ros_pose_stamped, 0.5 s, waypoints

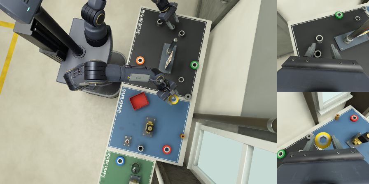R 640 -181 184, 62 -35 -71, -49 -87 0, 57. L 555 310 108, 64 -29 -71, -42 -91 -1, 51. Base. Camera 451 -285 1252, -2 9 -100, 97 23 0
right_pose: {position: {x: 0.6397, y: -0.1810, z: 0.1845}, orientation: {x: 0.893, y: -0.235, z: 0.371, w: 0.097}}
right_gripper: {position: 0.0567}
left_pose: {position: {x: 0.5547, y: 0.3096, z: 0.1081}, orientation: {x: 0.903, y: -0.199, z: 0.372, w: 0.079}}
left_gripper: {position: 0.0505}
base: {forward: 0.0000, left: 0.0000, turn_left: 0.000}

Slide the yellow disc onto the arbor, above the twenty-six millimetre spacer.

right_pose: {position: {x: 0.6110, y: -0.0334, z: 0.2896}, orientation: {x: 0.923, y: -0.044, z: 0.381, w: 0.018}}
right_gripper: {position: 0.0510}
left_pose: {position: {x: 0.5627, y: 0.3349, z: 0.1175}, orientation: {x: 0.904, y: -0.193, z: 0.374, w: 0.078}}
base: {forward: -0.0001, left: 0.0000, turn_left: 0.000}
